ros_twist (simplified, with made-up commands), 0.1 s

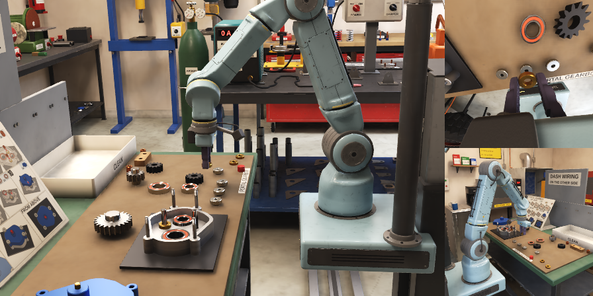R 429 92 103, 1 0 -100, 1 -100 0, 26. Base. Camera 208 1418 563, 13 -95 -30, -99 -12 -3

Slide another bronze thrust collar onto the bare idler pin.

twist: {linear: {x: -0.012, y: 0.238, z: 0.027}, angular: {x: 0.01, y: 0.00, z: 0.03}}
gripper: {position: 0.000}
cmd_vel: {linear: {x: 0.000, y: 0.000}, angular: {z: 0.00}}
